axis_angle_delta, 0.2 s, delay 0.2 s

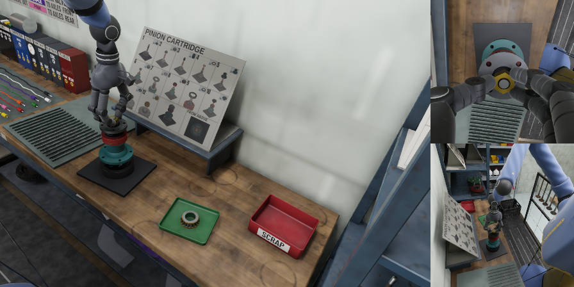R 551 132 226, -1 0 -100, -76 -65 1, 19, tips 0 -21 175, 15 20 177, -15 22 177. Base. Camera 528 -716 744, 33 74 -59, 94 -33 11

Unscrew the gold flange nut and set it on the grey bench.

position: -0.1 0.0 0.4; rotation: 0.01 0.00 1.00 44.8; gripper: 0.4; thumb: 0.0 3.1 -1.6; index: 0.0 -2.4 -1.0; middle: 0.0 -2.6 -1.1
base: 0.0 0.0 0.0
